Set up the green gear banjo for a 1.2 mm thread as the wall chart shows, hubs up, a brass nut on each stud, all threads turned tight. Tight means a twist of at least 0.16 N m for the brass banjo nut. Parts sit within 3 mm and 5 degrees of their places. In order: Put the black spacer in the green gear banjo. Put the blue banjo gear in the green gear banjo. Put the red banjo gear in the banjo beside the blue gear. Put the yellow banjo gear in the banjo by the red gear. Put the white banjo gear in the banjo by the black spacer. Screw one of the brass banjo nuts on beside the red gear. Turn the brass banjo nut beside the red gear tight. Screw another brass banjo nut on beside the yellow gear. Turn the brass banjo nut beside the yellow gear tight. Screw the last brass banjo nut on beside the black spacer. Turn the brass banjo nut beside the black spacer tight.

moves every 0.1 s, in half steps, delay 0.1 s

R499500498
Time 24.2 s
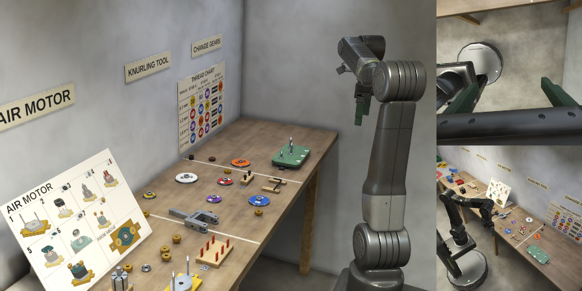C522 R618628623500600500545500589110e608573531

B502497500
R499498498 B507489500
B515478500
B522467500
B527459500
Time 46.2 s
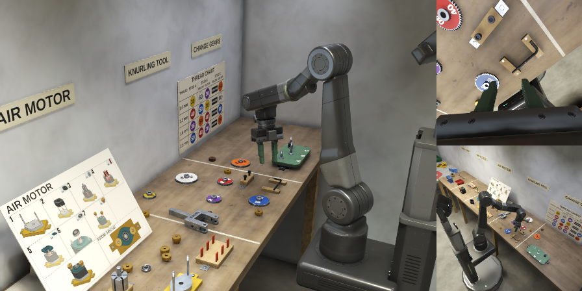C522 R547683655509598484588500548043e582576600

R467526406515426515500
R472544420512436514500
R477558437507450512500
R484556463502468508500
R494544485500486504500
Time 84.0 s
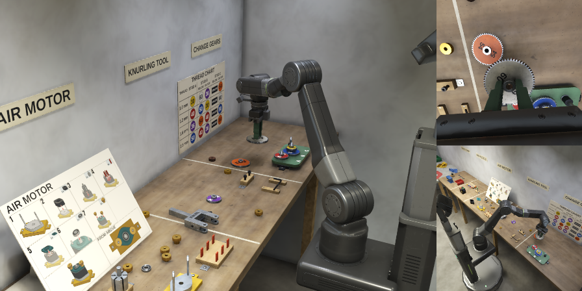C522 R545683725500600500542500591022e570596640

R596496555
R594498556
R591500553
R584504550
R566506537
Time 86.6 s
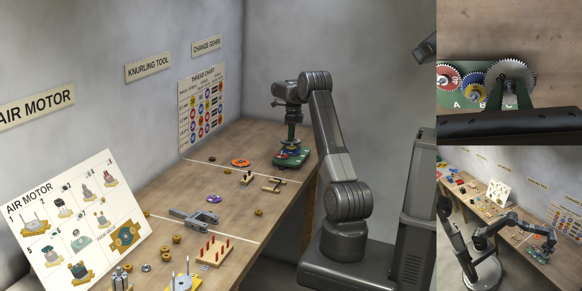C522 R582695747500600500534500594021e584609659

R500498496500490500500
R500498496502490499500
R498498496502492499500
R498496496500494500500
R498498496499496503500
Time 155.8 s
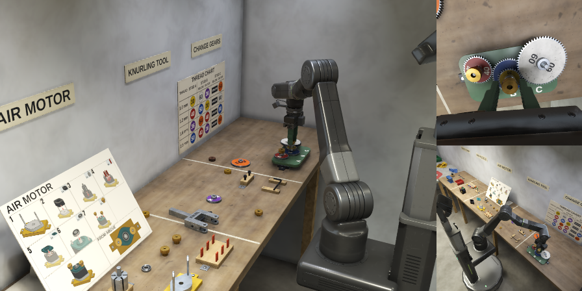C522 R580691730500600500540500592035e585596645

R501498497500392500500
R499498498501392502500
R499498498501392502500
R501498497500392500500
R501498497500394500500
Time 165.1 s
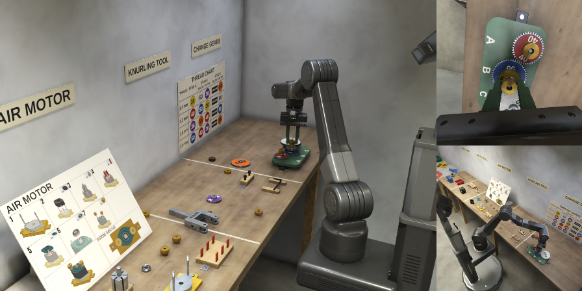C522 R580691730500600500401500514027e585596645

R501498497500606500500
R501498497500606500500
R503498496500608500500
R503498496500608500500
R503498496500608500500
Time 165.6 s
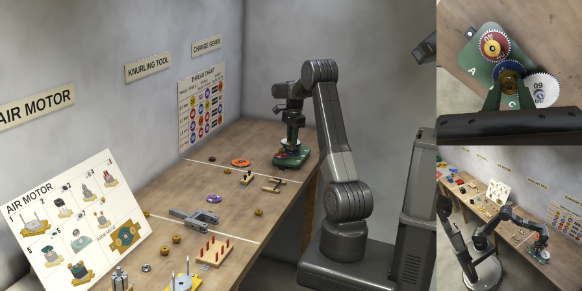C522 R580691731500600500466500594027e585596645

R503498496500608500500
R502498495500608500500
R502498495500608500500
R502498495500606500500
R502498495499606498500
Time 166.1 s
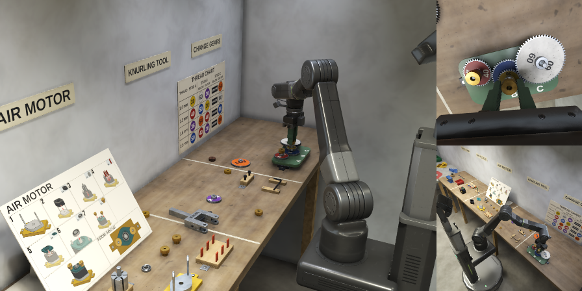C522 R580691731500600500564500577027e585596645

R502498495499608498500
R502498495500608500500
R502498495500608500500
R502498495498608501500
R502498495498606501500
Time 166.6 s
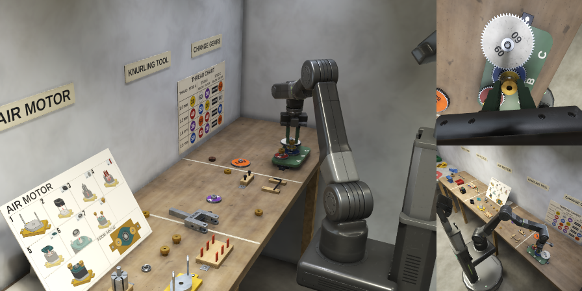C522 R580692731500600501599500486027e585596645

R502498495500606500500
R500498496500608500500
R500498496500608500500
R500498496500608500500
R500498496500608500500
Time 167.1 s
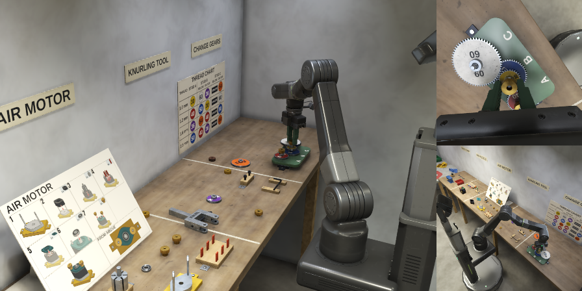C522 R580692731500600500539500408027e585596645

R500498496500606500500
R500498496500606500500
R500498496500608500500
R500498496500608500500
R500498496500600500510
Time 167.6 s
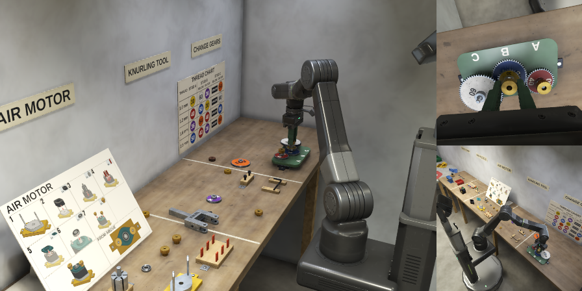C522 R580692730500600500441500419027e585596645

R500498496500562500507
hold
hold
R500498500500500500500
hold
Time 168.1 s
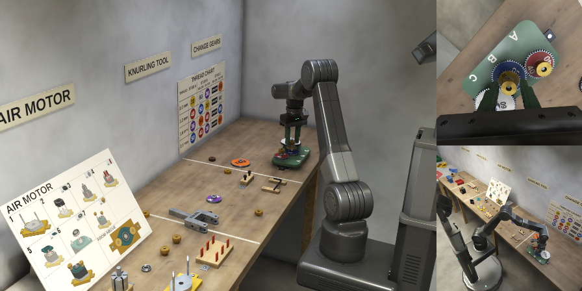C522 R580692730500600500410500455037e585596645

R501500497
hold
hold
hold
hold
R501498497501454502500
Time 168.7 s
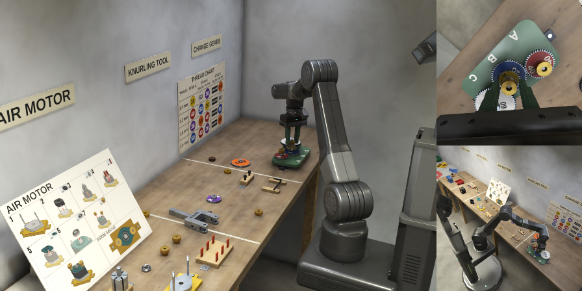C522 R580692730500600500410500456034e585596645

R501498497501408502500
R501498497500394500500
R499498498500394500500
R499498498500394500500
R501498497500392500500
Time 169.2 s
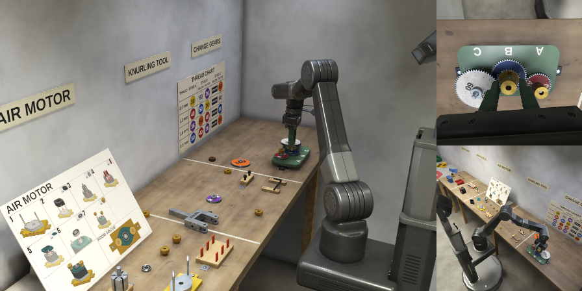C522 R580692730500600500474500403034e585596645

R501498497500392500500
R501498497500392500500
R501498497500392500500
R501498497501394502500
R501498497501394502500
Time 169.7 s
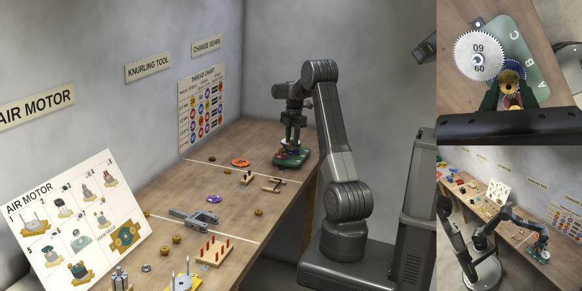C522 R580692730500600500570500429034e585596645

R502498499500392500500
R502498499500392500500
R501498497500394500500
R501498497500394500500
R499498498500392500500
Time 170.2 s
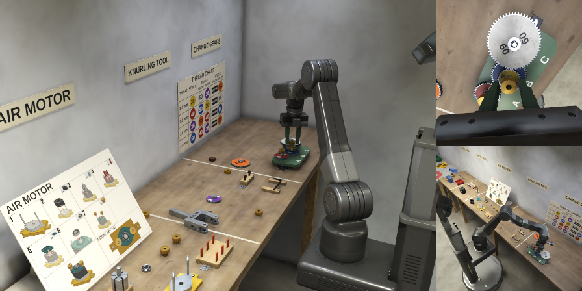C522 R580692730500600500597500522034e585596645

R499498498500392500500
R501498497502392499500
R501498497502392499500
R501498497500394500500
R501498497500394500500
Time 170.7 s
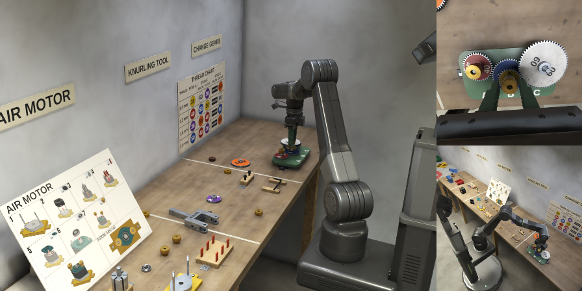C522 R580692730500600500530500595034e585596645

R501498497500392500500
R501498497500392500500
R501498497500394500500
R501498497500394500500
R499498498500392500500
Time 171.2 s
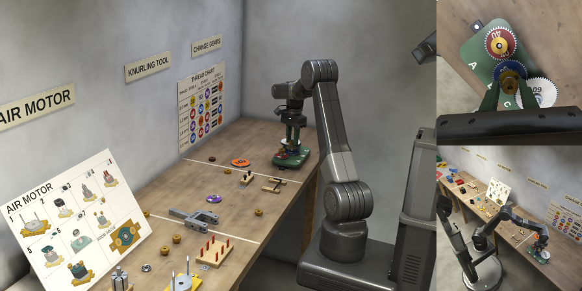C522 R580692730500600500435500576034e585596645

R499498498500392500500
R501498497501400502500
R501498497501438502500
hold
R501498497500498500500
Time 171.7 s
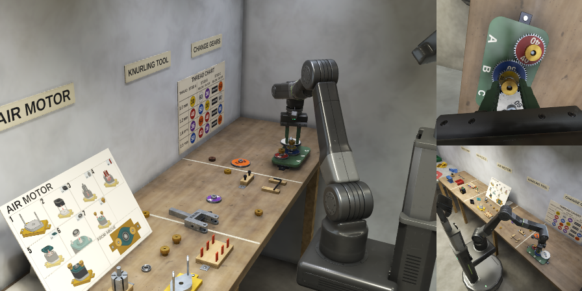C522 R580692730500600500400500507034e585596645

R501498497500500500467
hold
hold
hold
R501498497500508500500
R501498497500546500500
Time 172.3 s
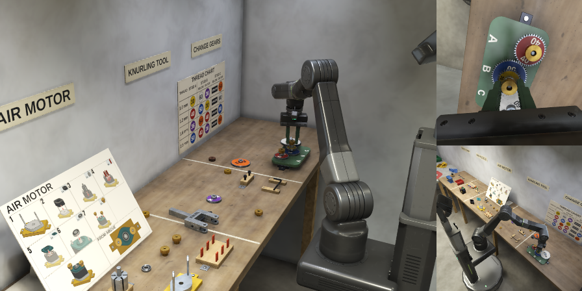C522 R580692730500600500400500506027e585596645

R501500497500586500500
R501500497500604500500
R501500497500608500500
R501500497500608500500
R503500496500606500500
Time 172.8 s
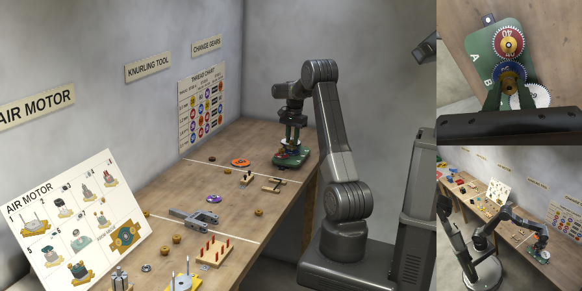C522 R580692730500600500432500573027e585596645

R503500496500606500500
R503500496500608500500
R503500496500608500500
R503500496500608500500
R502500495500608500500
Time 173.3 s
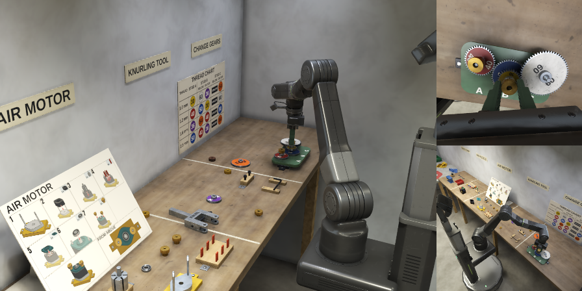C522 R580692731500600501527500596027e585596645

R503500494498608501500
R503500494498606501500
R503500494497606499500
R502500495498608501500
R501500493500608500500
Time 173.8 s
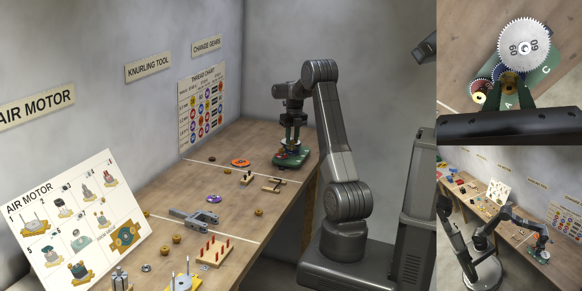C522 R580692731500600501596500527027e585596645

R501500493498608501500
R501500493498608501500
R501500493498608501500
R501500493498606501500
R499500494498606501500
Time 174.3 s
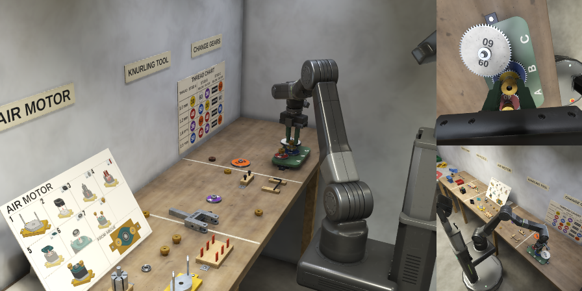C522 R581692731500600501572500431027e585596645

R499500494500608500500
R499500494500608500500
R500500496498608501500
R500500496498608501500
R498500496500606500500
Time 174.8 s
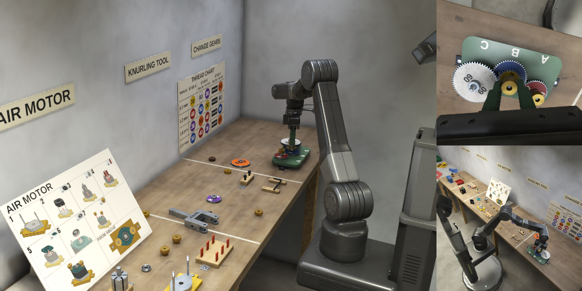C522 R581692731500600500478500402027e585596645

R498500496500606500500
R498500496501600502510
R499500498500562500507
R499500498500522500500
hold
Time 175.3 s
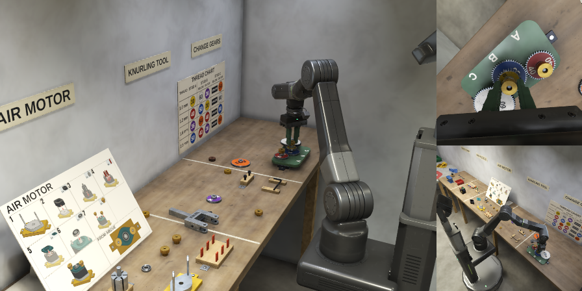C522 R580692730500600500412500452027e585596645

R501498497
hold
hold
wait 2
R501498497500456500500
R501498497500412500500
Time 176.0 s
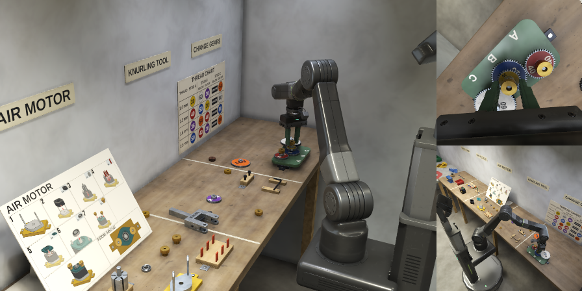C522 R580692730500600500410500456034e585596645

R501498497500398500500
R501498497500398500500
R501498497500398500500
R499498498500398500500
R499498498500398500500
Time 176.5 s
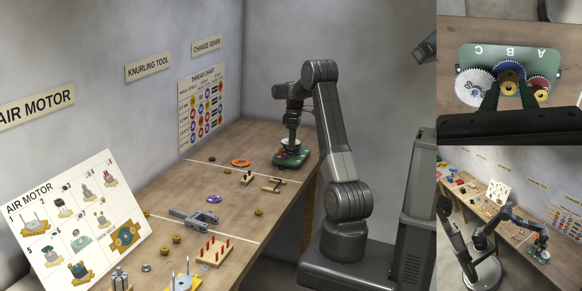C522 R580692730500600500481500402034e585596645

R501498497500398500500
R501498497500398500500
R501498497500398500500
R501498497500398500500
R501498497500398500500
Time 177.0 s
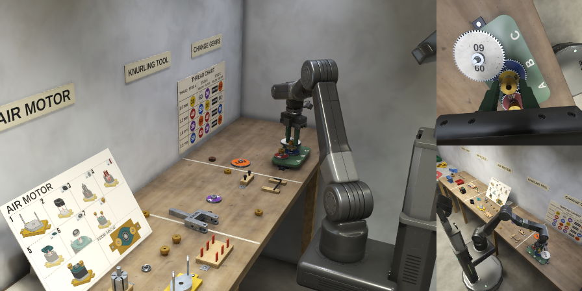C522 R580692730500600500571500429034e585596645

R501498497500398500500
R501498497500396500500
R501498497500396500500
R501498497500406500500
R501498497500442500500
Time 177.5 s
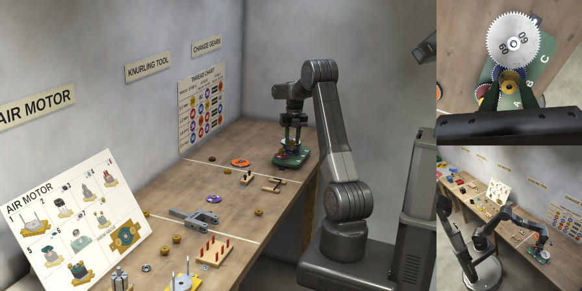C522 R580692730500600500598500520034e585596645

R501498497500480500500
hold
R500498500500500500466
hold
hold
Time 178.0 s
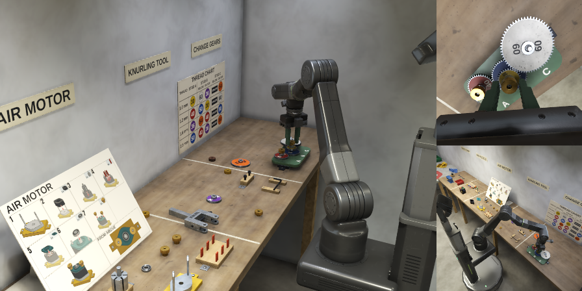C522 R580692730500600500590500545034e585596645

hold
R500498496500508500500
R500498496500544500500
R500498496500582500500
R501498497500600500500
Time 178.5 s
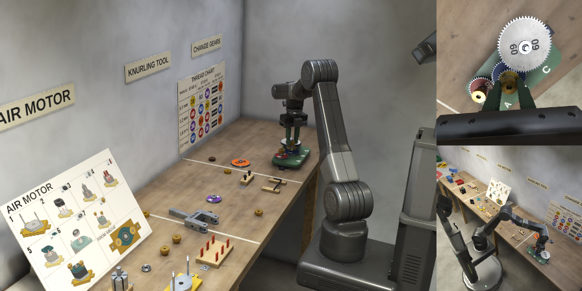C522 R580692731500600500595500531027e585596645

R501498497500604500500
R501498497500604500500
R501498497500602500500
R501498497500602500500
R501498497500602500500
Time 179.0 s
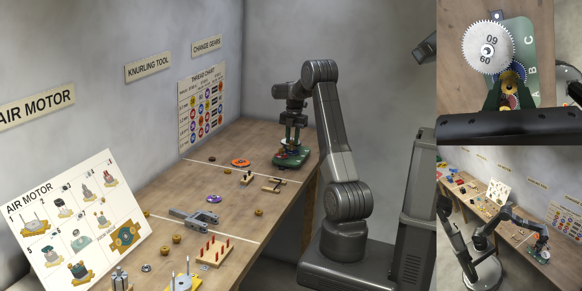C522 R580692731500600500579500439027e585596645

R501498497500602500500
R502498495500602500500
R502498495500604500500
R502498495500604500500
R502498495500604500500
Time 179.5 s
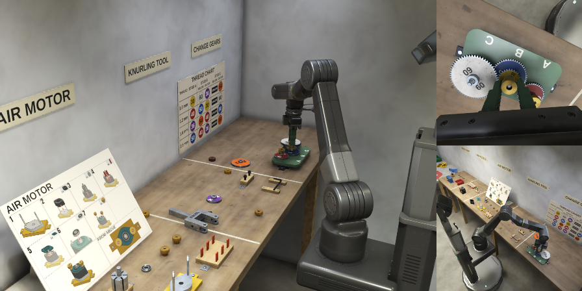C522 R580692731500600500495500400027e585596645

R502498495500604500500
R500498496500604500500
R500498496500596500500
R501498497500560500500
hold
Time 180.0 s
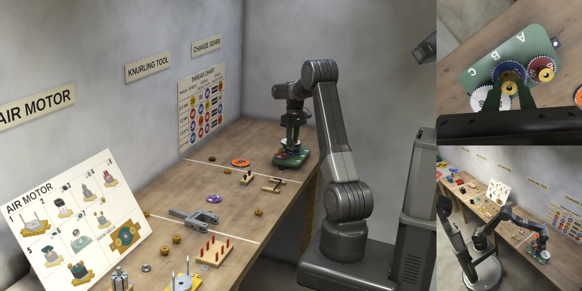C522 R580692730500600500415500448027e585596645

R499498498
R499498498500502500500
hold
R499498498500502500510
R499498498500502500508
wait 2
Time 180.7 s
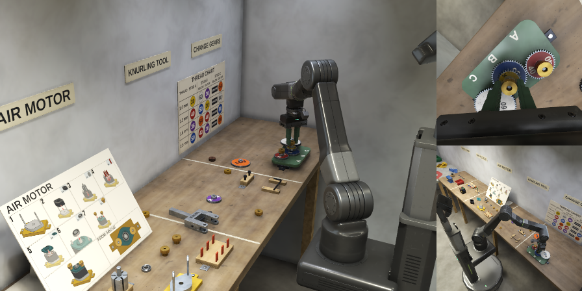C522 R580692730500600500411500455032e585597645

R501498497
hold
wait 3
R495476482
R489456463500498500500
R478456435501488502500
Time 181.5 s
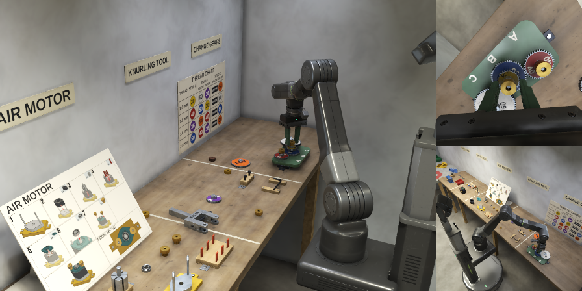C522 R580690729500600500410500456035e585595644

R467468411500474500513
R465482403500450500500
R464492401500428500500
R466496400500412500500
R466496400500404500500
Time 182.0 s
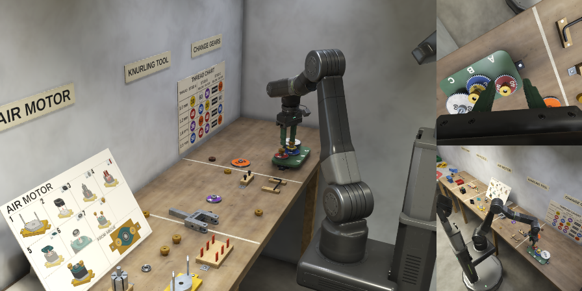C522 R571683707500600500433500426048e584583624

R466498400498404501500
R463498399498404501500
R463498399500402500500
R465498398500402500500
R464498401498404501500
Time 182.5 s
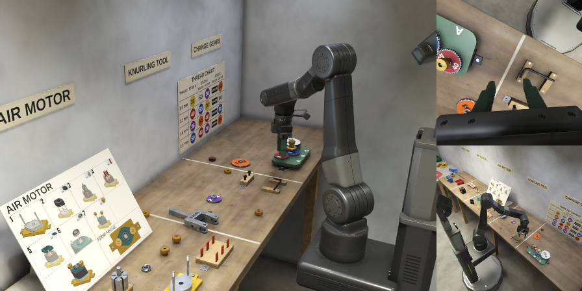C522 R562683679500600501519501402048e587576604

R464500401497404499500
R464500401499402498500
R464498401498402501500
R464498401498402501500
R464500401498402501500
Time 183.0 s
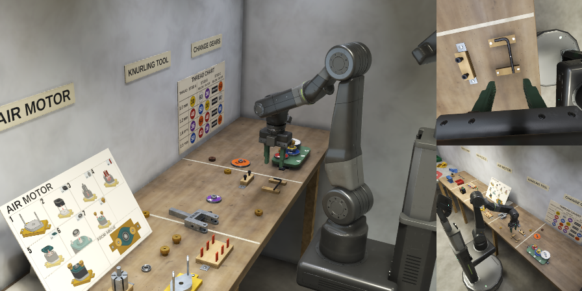C522 R552683652500600501590500457048e593573587

R463502399498404501500
R462506402498404501500
R463514404498402501500
R464524406498404501500
R468540417500412500500
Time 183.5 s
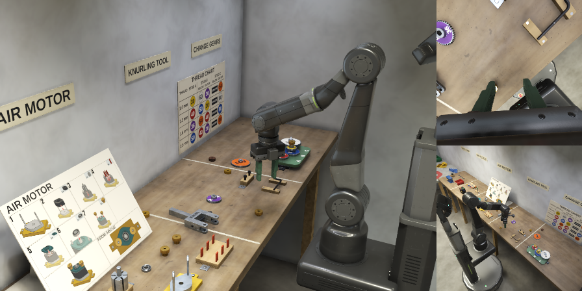C522 R542685624500600501588500548048e601572579

R472552433500422500500
R482552459497444499500
R492544481497468499500
R497526495498486501500
hold
